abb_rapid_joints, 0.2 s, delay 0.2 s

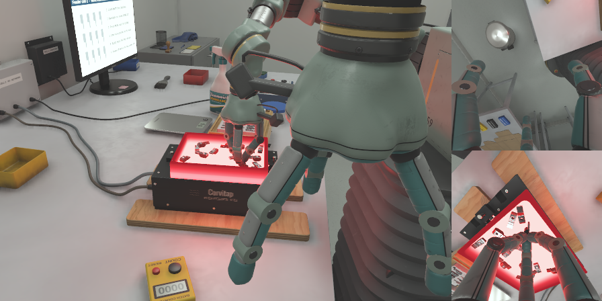R joints 113 22 -117 105 -96 82 -147, 470 -86 149, 0 -1 -100, 95 31 0, 0, tips 0 -8 147, 7 6 147, -6 3 147. L joints 135 65 -110 105 -117 135 -100, 399 390 326, 0 0 -100, 0 -100 0, 142, tips 0 82 147, 71 -41 147, -71 -41 147. Torso joints 311. Base. Camera 477 626 517, 4 -89 -45, -100 -5 2
T_ROB_R: MoveAbsJ [113.2,22.3,-116.7,104.6,-95.9,81.6,-147.5], vmax, fine, tool0;
T_ROB_R: g_MoveTo 0.0;
T_ROB_R: Set_thumb [0.0,-7.5,146.6];
T_ROB_R: Set_index [6.8,5.5,147.1];
T_ROB_R: Set_middle [-6.0,3.2,146.5];
T_ROB_L: MoveAbsJ [135.5,65.1,-110.1,104.7,-116.7,134.6,-100.4], vmax, fine, tool0;
T_ROB_L: g_MoveTo 142.1;
T_ROB_L: Set_thumb [0.0,82.0,146.6];
T_ROB_L: Set_index [71.1,-41.1,146.5];
T_ROB_L: Set_middle [-71.1,-41.0,146.5];
Set_torso [311.0];
Set_base [0.0,0.0,0.0];

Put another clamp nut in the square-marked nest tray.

T_ROB_R: MoveAbsJ [115.5,22.4,-115.7,104.0,-94.1,83.8,-149.6], vmax, fine, tool0;
T_ROB_R: g_MoveTo 0.3;
T_ROB_R: Set_thumb [0.0,3.0,141.1];
T_ROB_R: Set_index [-7.4,-3.9,137.2];
T_ROB_R: Set_middle [7.2,-4.3,138.2];
Set_base [0.1,0.0,0.0];
